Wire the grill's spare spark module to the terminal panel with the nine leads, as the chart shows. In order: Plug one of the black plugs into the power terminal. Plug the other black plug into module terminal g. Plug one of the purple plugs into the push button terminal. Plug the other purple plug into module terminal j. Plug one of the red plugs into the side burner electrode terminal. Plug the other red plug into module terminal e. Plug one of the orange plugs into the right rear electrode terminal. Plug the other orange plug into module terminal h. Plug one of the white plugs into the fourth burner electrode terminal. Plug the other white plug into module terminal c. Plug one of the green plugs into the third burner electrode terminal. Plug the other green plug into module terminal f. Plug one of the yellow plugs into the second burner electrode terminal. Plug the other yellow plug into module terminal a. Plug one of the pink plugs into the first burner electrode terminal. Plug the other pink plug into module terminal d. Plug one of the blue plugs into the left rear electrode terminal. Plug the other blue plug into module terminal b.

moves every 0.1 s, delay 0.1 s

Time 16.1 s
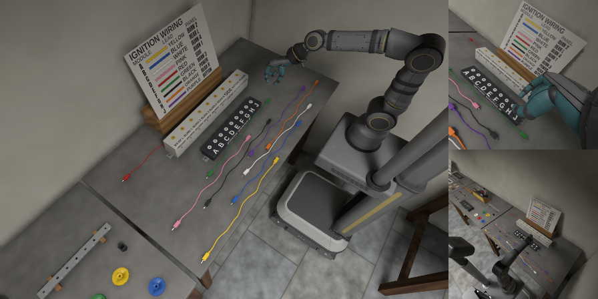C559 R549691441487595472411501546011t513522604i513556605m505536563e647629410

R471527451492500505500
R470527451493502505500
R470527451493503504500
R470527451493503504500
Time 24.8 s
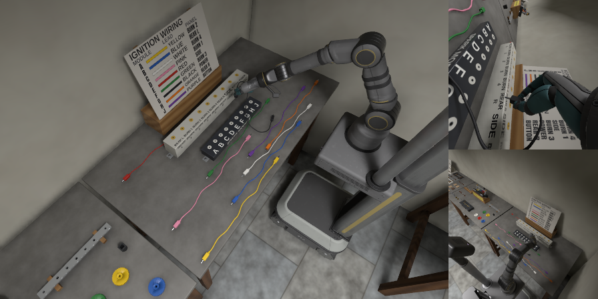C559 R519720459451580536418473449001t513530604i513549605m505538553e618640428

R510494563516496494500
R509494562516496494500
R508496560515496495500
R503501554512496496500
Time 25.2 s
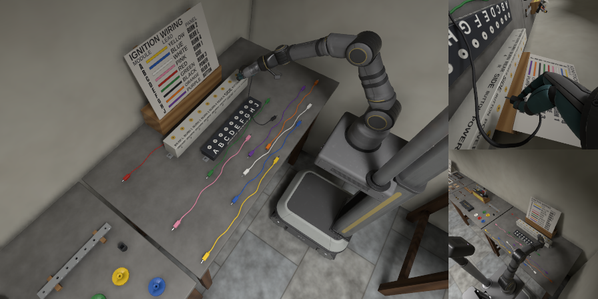C559 R523717482455575548420490441001t513530604i513549605m505538553e617643433

R498506547509497497500
R494511535506499498500
R492514524
R494513513
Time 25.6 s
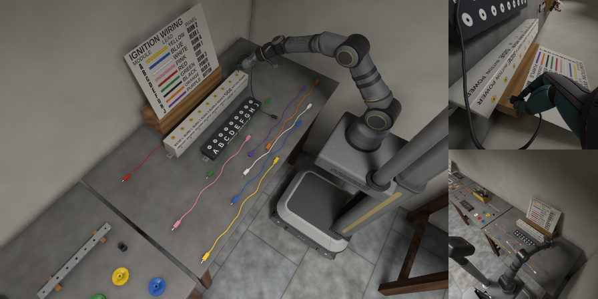C559 R522720498456571555422500438001t513530604i513549605m505538553e612650440

R496510506
R499505502500500500500
hold
hold
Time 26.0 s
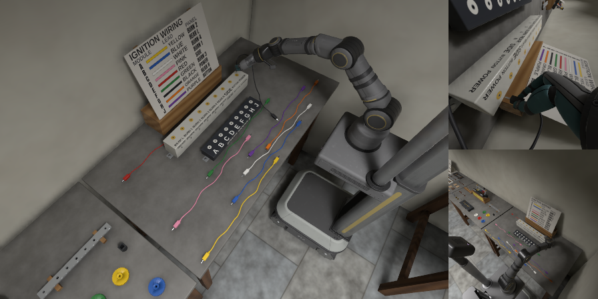C559 R521723501456571555422500438001t513530604i513549605m505538553e610655442

R500500500
hold
hold
hold
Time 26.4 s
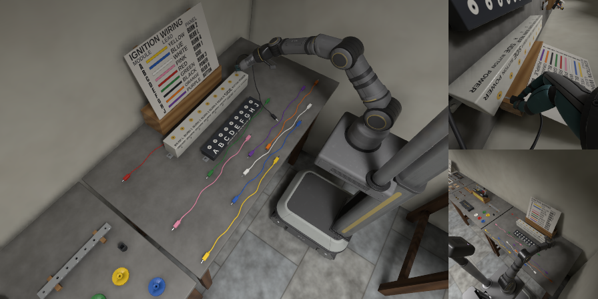C559 R520723501456571555422500438001t513530604i513549605m505538553e610655442

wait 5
R500500500
hold
R500500500500499500500
hold
hold
R502502499502500502500
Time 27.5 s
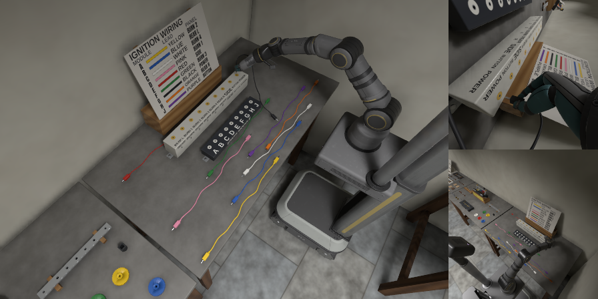C559 R520724500456571555422500437001t513530604i513549605m505538553e610655442

R502505498503500503500
R502506498
R501505499
R501504500
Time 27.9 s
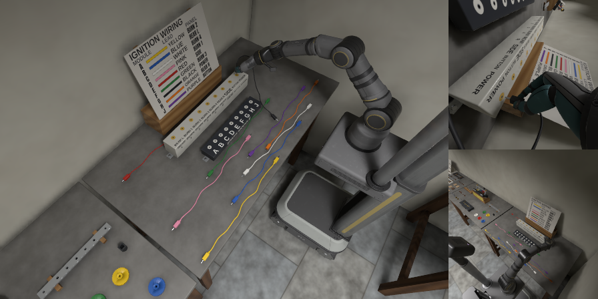C559 R521725500454568557422500437001t513530604i513549605m505538553e611654443

R501505501
R500505501
R500506501
R500506500
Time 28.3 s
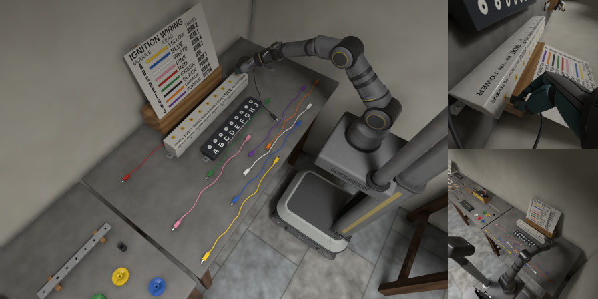C559 R521727500454568557422500437001t513530604i513549605m505538553e610655443

R500507500
R500508500
R500509501500500500500
R501509501
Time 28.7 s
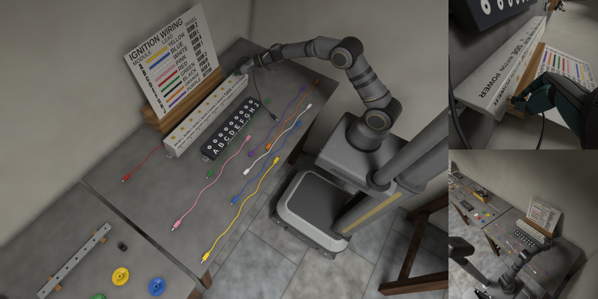C559 R521728500453568557422499437000t510531604i513550605m505538553e610656444

R501508502
hold
Rt508522490
hold
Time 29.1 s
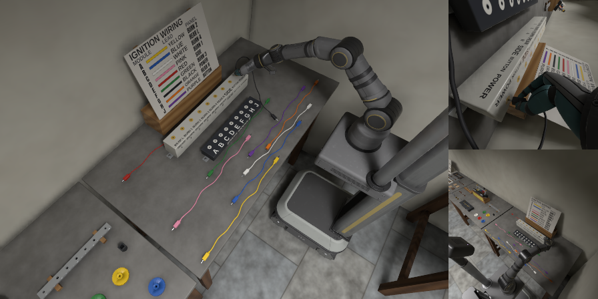C559 R521729499453567557423499437000t509532604i513550605m505538553e610656444

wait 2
Rt509522491
hold
R500507502
R500507501
R500508501t510523490
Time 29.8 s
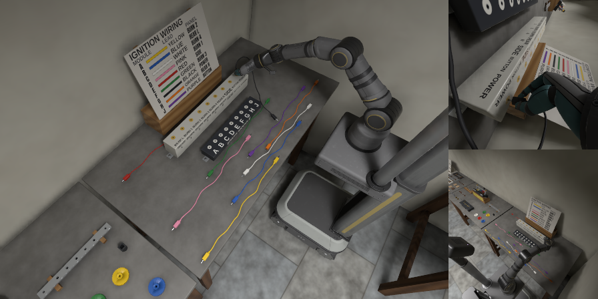C559 R521729499453567557423499437000t509531604i513550605m505538553e610656444

R500510501
R500511501
hold
Rt506523490
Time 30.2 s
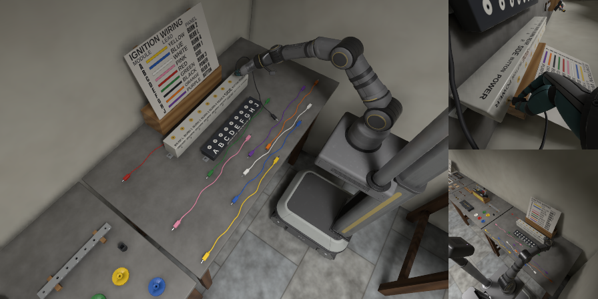C559 R521729499453567557422499437000t509531604i513550605m505538553e610656444

hold
hold
hold
hold
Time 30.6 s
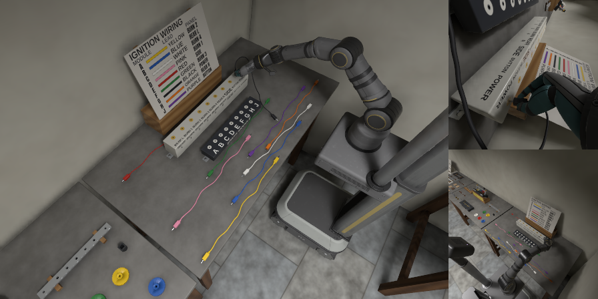C559 R521730499453567557422499437000t505532603i513549605m505538553e610656444

Rt511523490
R501508501
R501510501
R500512501
hold
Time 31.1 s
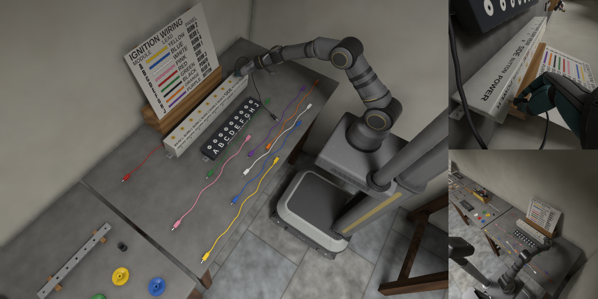C559 R521730499453567557422499437000t505532603i513549605m505538553e610656444

Rt510522491
hold
hold
hold
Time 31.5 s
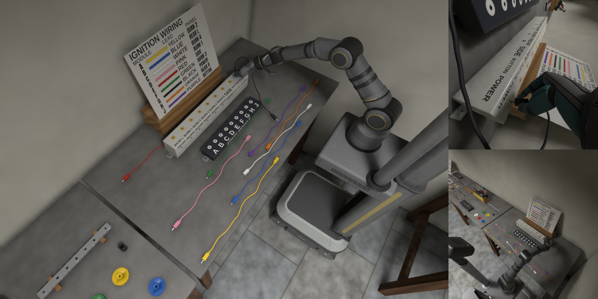C559 R521730499453567557422499437000t503532603i513549605m505538553e610657444

R500502500500500499500
R500496500500500500500
R500489500
R500485500
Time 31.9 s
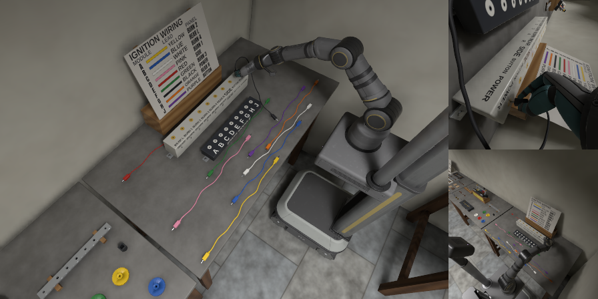C559 R521730499453567557422499437000t504532603i513549605m505538553e610656444

R500487500
hold
hold
hold
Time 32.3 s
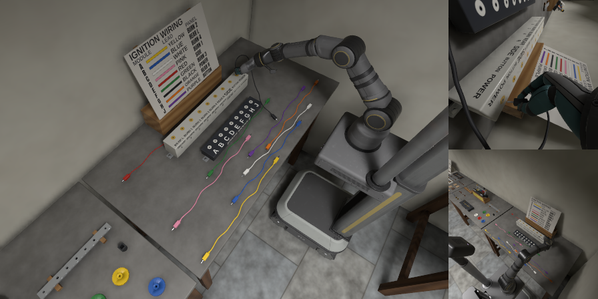C559 R521726499453567557422499437000t504532603i513549605m505538553e611654443

hold
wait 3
R501500501498499502500
R502500501496499505500
R503500503493500508500
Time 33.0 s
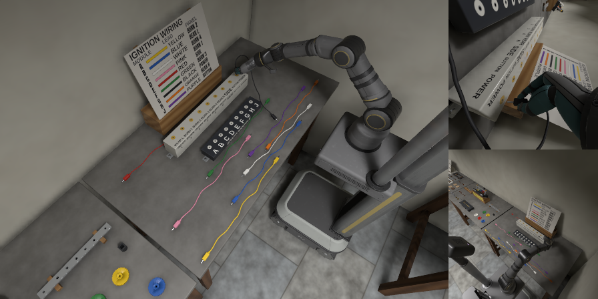C559 R521726499452567556423497437000t504532603i513549605m505538553e611654443

R503500503491500510500
R503500504490500511500
R504499504490500512500
R503499503492500510500
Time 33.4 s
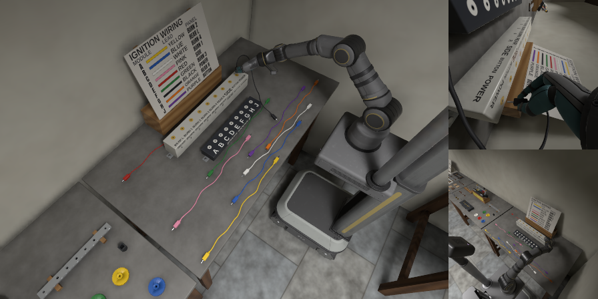C559 R521726499443566549424481438000t504532603i514549605m505538553e613656447

R503500502494500508500
R501500501496500504500
R501500501498500502500
hold
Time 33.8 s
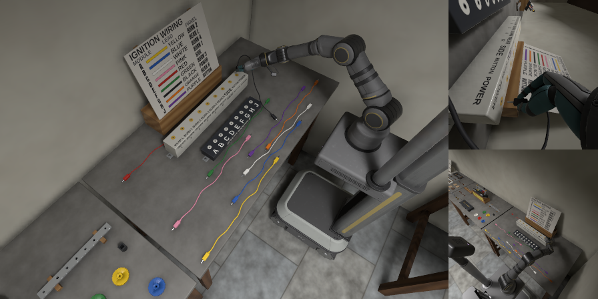C559 R522726500438565544426470440000t504532603i514549605m505538553e615658450

hold
hold
hold
R500499500
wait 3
R499501500
R498503499
R498504499
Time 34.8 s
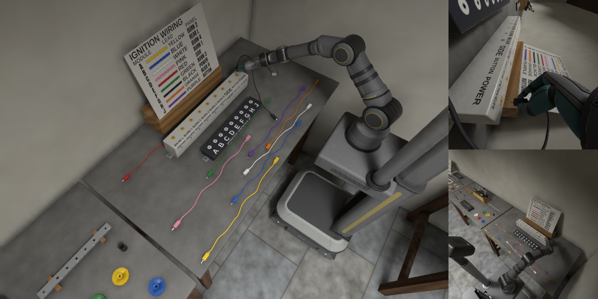C559 R522726500438565544426469440000t504532603i514549605m505538553e615658450

R499504500
R500504500
R501504500
R501505500
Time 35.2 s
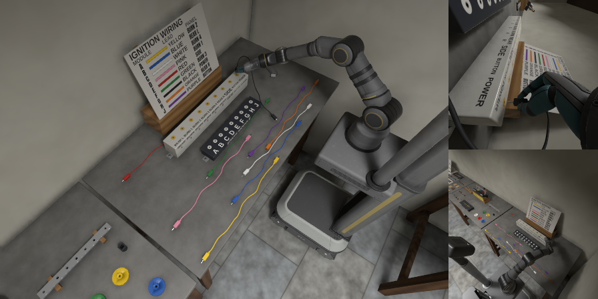C559 R521727500438565544426469440000t504532603i514549605m505538553e614659450

R500506501
R500507501
R500508500
R501510501
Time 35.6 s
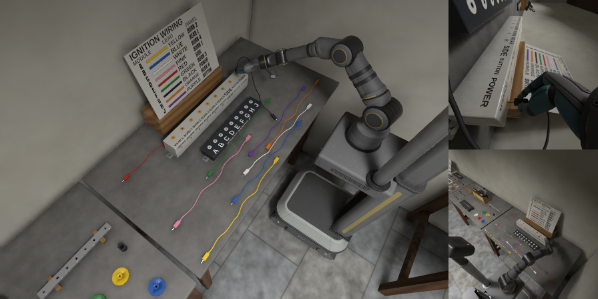C559 R521729500437564544426469440000t503532603i513549605m505538553e614660451

R500511501
R500511502
R500510503499500499500
hold
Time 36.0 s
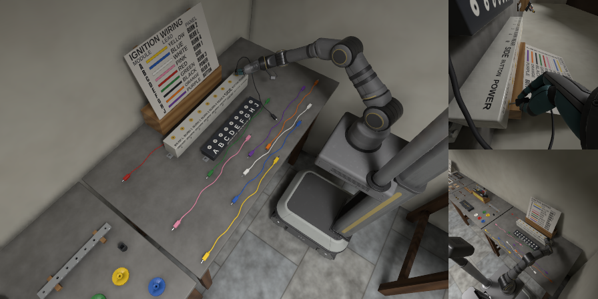C559 R521730499437564544427469439000t500535601i513549605m505538553e613660451

hold
hold
hold
hold
